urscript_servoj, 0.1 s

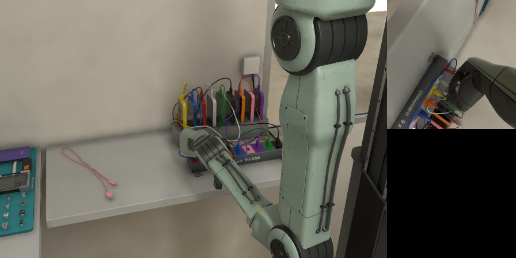R joints 64 -9 110 -31 -34 -54, 214 -521 929, -49 -82 -30, 87 -46 -15, 0, tips 22 49 130, 25 63 132, 8 54 75, -14 52 67. Torso joints 701. Camera 285 672 1612, -2 -88 -47, -100 2 -1
servoj([1.1157, -0.1611, 1.9173, -0.5347, -0.5992, -0.9501])
rq_move(255)
set_thumb([0.022, 0.049, 0.130])
set_index([0.025, 0.063, 0.132])
set_middle([0.008, 0.054, 0.075])
set_ring([-0.014, 0.052, 0.067])
set_torso([0.701])

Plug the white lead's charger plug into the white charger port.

servoj([1.1132, -0.1618, 1.9175, -0.5376, -0.5997, -0.9474])
set_thumb([0.024, 0.065, 0.120])
set_index([0.028, 0.048, 0.122])
set_ring([-0.014, 0.052, 0.066])
